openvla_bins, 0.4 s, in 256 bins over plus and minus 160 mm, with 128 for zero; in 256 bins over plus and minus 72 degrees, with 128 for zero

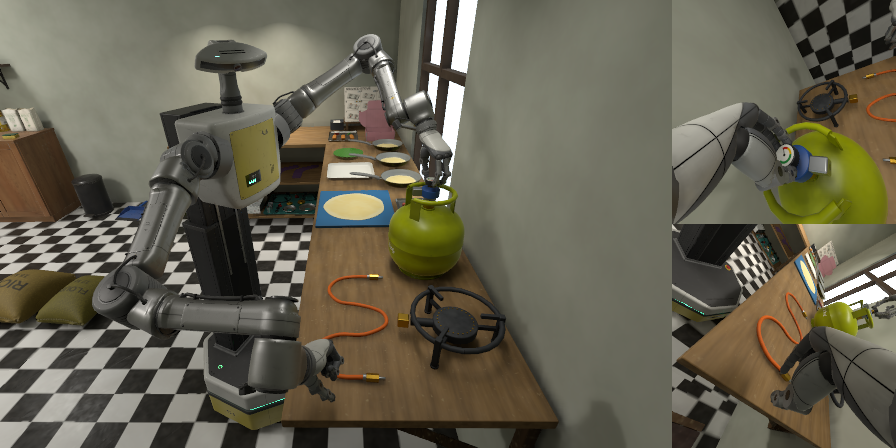R -11 340 711, 43 81 40, 11 -49 87, 17, tips 15 27 134, 16 74 136, 7 47 80, -11 44 71. L 301 -139 1060, 3 87 49, -48 -42 77, 29, tips 15 -28 134, 26 -74 135, 6 -73 135, -11 -47 60. Base. Camera 732, -3 -87 -49

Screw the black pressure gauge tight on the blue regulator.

128 128 128 128 128 128 42 128 128 128 128 128 128 128 128 128 128 128 128 129 128 128 129 178 156 35 127 128 128 128 128 128 128 128 128 128 128 128 128 128 128
